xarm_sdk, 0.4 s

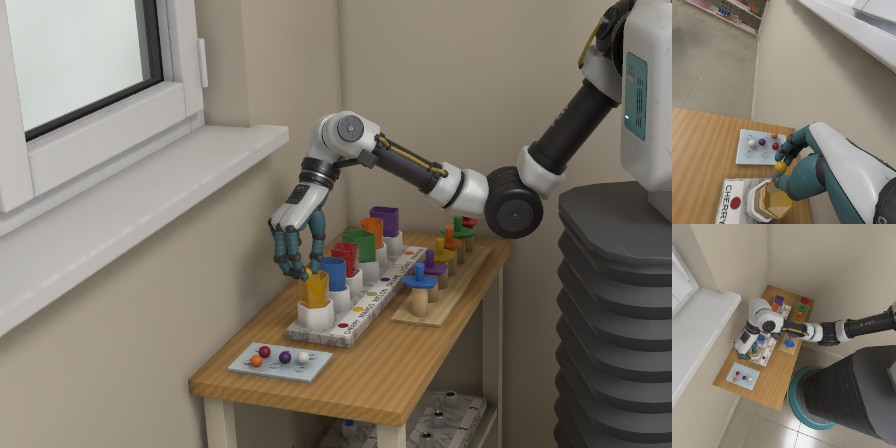R 536 -204 133, -8 11 -99, 78 62 0, 13, tips 15 34 124, 24 61 125, 6 63 125, -10 42 59, -22 41 54. Base. Camera 576 1447 809, -5 -94 -34, -100 7 -5
arm.set_servo_cartesian([536.3, -203.8, 132.6, 179.8, -7.7, 128.4])
arm.set_gripper_position(116)
arm.move_thumb(15.0, 33.9, 124.1)
arm.move_index(23.6, 60.9, 125.3)
arm.move_middle(6.3, 63.1, 124.9)
arm.move_ring(-9.8, 41.8, 59.4)
arm.move_little(-21.7, 40.9, 53.8)
base.move(0.0, 0.0, 0.0)

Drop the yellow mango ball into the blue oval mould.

arm.set_servo_cartesian([499.6, -283.6, 134.9, 180.1, -7.9, 136.8])
arm.set_gripper_position(0)
arm.move_thumb(15.7, 39.0, 122.7)
arm.move_index(23.3, 58.3, 124.6)
arm.move_middle(6.5, 61.3, 123.8)
arm.move_ring(-10.0, 41.3, 60.0)
arm.move_little(-21.1, 40.1, 54.5)
base.move(0.0, -0.1, 0.0)
